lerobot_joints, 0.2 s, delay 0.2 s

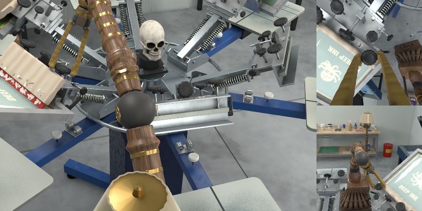R joints -1 39 38 28 112 -152, 967 153 1337, -18 44 -88, -36 -86 -36, 62. Camera -746 409 2499, 73 -28 -62, -33 -94 4
{"j1.pos": -0.7, "j2.pos": 39.2, "j3.pos": 38.0, "j4.pos": 28.5, "j5.pos": 111.6, "j6.pos": -151.8, "grip.pos": 45}

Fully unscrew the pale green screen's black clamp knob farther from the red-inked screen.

{"j1.pos": -0.7, "j2.pos": 39.1, "j3.pos": 38.0, "j4.pos": 28.5, "j5.pos": 111.4, "j6.pos": -157.9, "grip.pos": 54}
